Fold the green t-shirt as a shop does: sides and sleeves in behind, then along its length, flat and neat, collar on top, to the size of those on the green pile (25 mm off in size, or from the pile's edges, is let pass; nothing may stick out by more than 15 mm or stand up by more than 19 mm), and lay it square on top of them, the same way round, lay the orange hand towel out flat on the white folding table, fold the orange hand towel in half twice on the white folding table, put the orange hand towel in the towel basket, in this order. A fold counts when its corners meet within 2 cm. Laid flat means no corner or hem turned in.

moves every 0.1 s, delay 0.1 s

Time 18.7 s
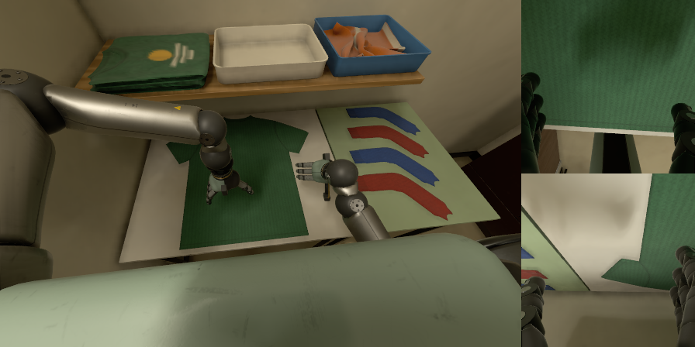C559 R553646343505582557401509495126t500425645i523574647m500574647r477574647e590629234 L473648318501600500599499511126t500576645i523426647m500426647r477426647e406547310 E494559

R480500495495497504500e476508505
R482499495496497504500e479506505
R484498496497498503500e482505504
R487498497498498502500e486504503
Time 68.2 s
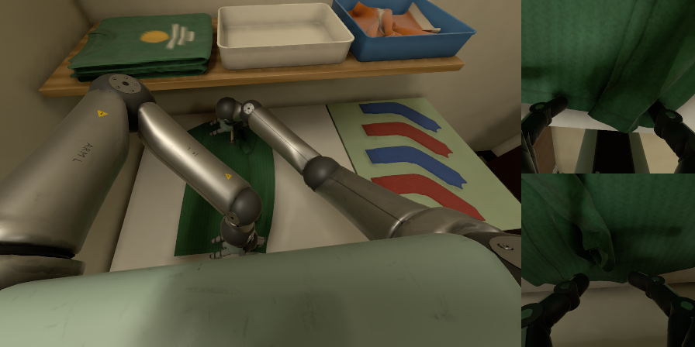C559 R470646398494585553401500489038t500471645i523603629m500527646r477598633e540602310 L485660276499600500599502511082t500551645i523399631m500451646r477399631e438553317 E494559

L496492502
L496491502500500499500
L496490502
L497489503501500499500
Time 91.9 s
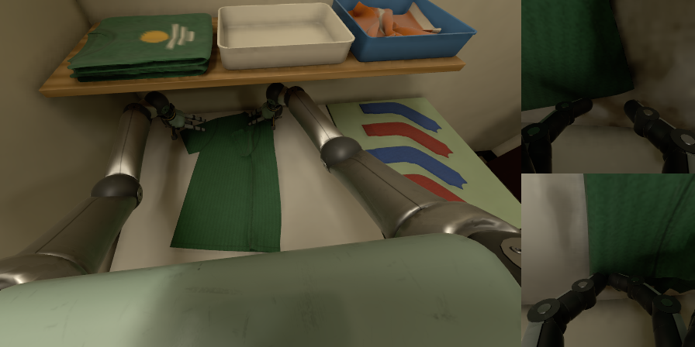C559 R511657423495590543401500489003t500489645i523602630m500509646r477600632e551592318 L408654407495590544401500489031t500525645i523399630m500477647r477397629e413601294 E494559

Ri500501499
Rr500503497
Ri500502498r500502498
R501498498
hold
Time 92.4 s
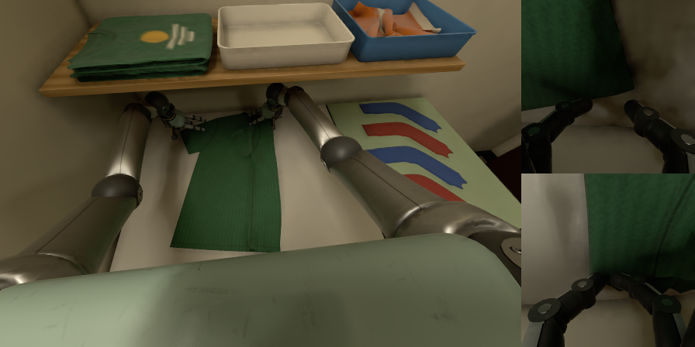C559 R511657423495590543401500489003t500489645i523601631m500510647r477600632e551592318 L408654407495590544401500489031t500525645i523399630m500477647r477397629e413601294 E494559

hold
hold
R501501498r500503498 L501502498
R501502498 L500505498
R500503498r500504496 L499508498
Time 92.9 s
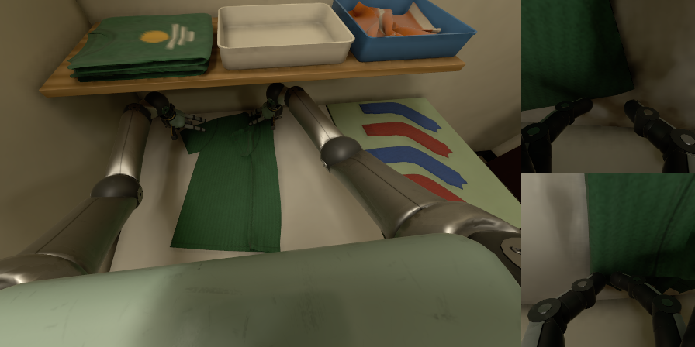C559 R511657423495590543401500489003t500489645i523601631m500510647r477599633e551593318 L408655407495590544401500489031t500525645i523399630m500477647r477397629e413601294 E494559

R500504498 L499508498
R500504498r500502498 L500508498
R500503497 L500506499
L500503499500500500500
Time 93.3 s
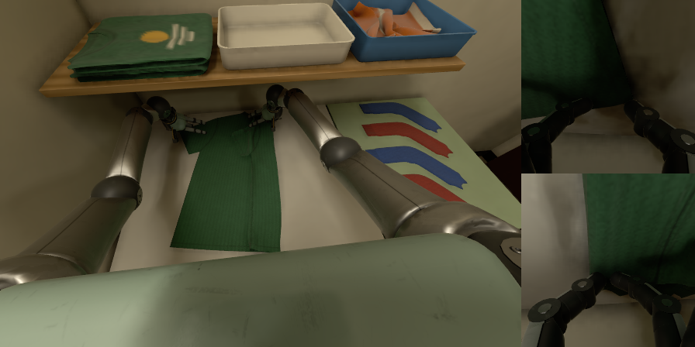C559 R511659423495590543401500489003t500489645i523601631m500510647r477602629e551593318 L407659407495590544401500489031t500525645i523399630m500477647r477397629e413601294 E494559

hold
hold
hold
R501500499
R501501499 L501500499
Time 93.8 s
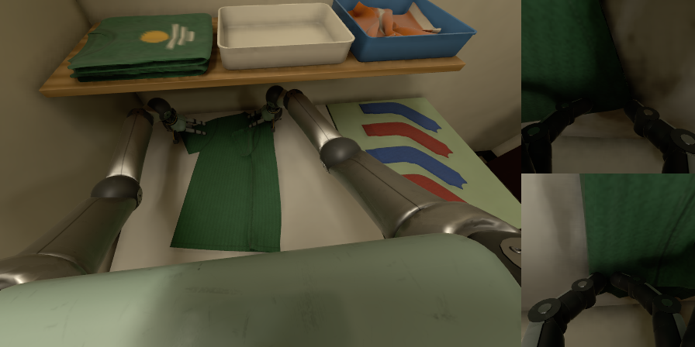C559 R511660423495590543401500489003t500489645i523601631m500510647r477603629e551593318 L407660407495590544401500489031t500525645i523399630m500476647r477397629e413601294 E494559

R500501500 L501501500
R501501500 L501502500
R501501500t500499500i500503497 L501502500
R501502499 L501502500
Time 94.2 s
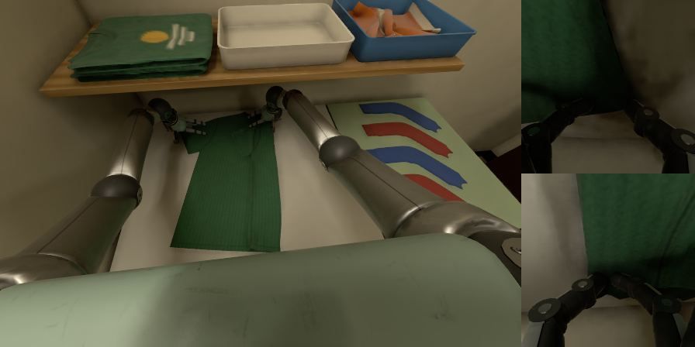C559 R511660423495590543401499489003t500489645i523601631m500510647r477603629e550592318 L407660408495590544401500489031t500525645i523399630m500477646r477397629e413601294 E494559

R500502499i500504496 L500503500m500499500
Ri500504495
R501502499
Ri500503496 Lm500498501
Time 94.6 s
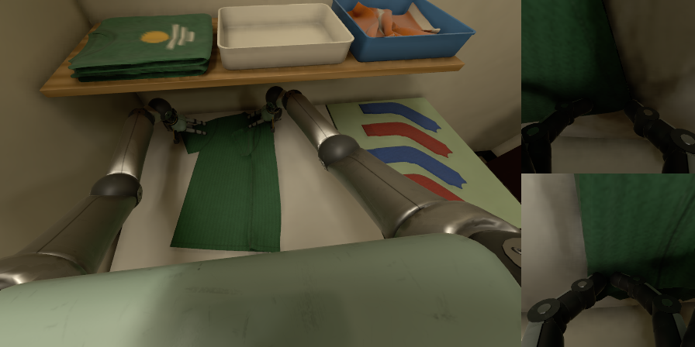C559 R511660424495590543401499489003t500489645i523602629m500510647r477603629e549591319 L407661408495590544401500489031t500525645i523399630m500477646r477397629e413600295 E494559

Ri500503496
Ri500503496 Lt500501501
Ri500503495
Ri500503495m500501500
Rt500498501i500504494
Ri500504494 L502503499t500497500m500503500
Ri500505492 Lt500495500m500504500
Ri500506492 L503503499m500504500
Ri500506491 L504503498t500495500m500504500
